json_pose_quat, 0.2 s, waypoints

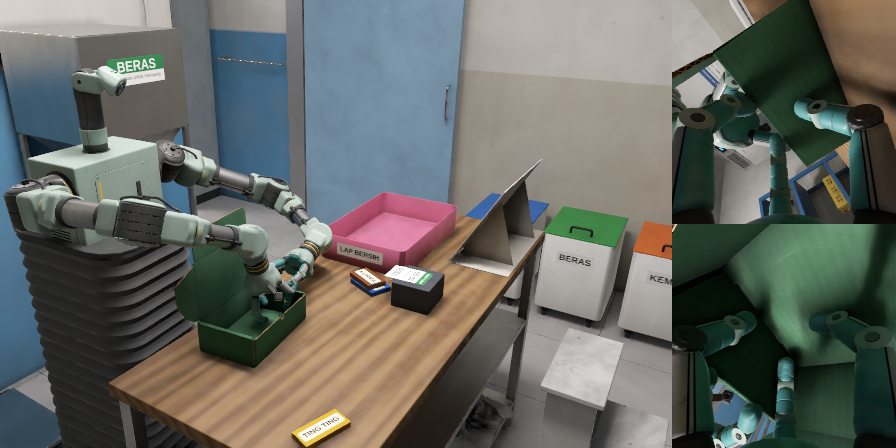R 488 95 880, 0 34 -94, -85 -49 -17, 55, tips 0 -38 147, 30 17 147, -29 19 147. L 488 137 914, 4 -97 -25, 0 25 -97, 43, tips 0 20 143, 25 -23 147, -25 -23 147. Base. Camera 1270 -997 1664, -44 81 -38, 88 48 1
{"right": {"position": [0.488, 0.095, 0.880], "rotation": [0.149, -0.860, 0.481, 0.085], "gripper": 0.055, "thumb": [0.000, -0.038, 0.147], "index": [0.030, 0.017, 0.147], "middle": [-0.029, 0.019, 0.147]}, "left": {"position": [0.488, 0.137, 0.914], "rotation": [0.016, -0.014, 0.791, -0.611], "gripper": 0.043, "thumb": [0.000, 0.020, 0.143], "index": [0.025, -0.023, 0.147], "middle": [-0.025, -0.023, 0.147]}, "base": [0.000, 0.000, 0.000]}

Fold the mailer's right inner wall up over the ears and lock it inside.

{"right": {"position": [0.487, 0.102, 0.877], "rotation": [0.145, -0.860, 0.482, 0.082], "gripper": 0.062, "thumb": [0.000, -0.041, 0.148], "index": [0.030, 0.017, 0.146], "middle": [-0.040, 0.014, 0.147]}, "left": {"position": [0.485, 0.128, 0.900], "rotation": [0.009, -0.013, 0.795, -0.606], "gripper": 0.042, "thumb": [0.000, 0.038, 0.149], "index": [0.024, -0.005, 0.146], "middle": [-0.024, -0.006, 0.146]}, "base": [0.000, 0.000, 0.001]}
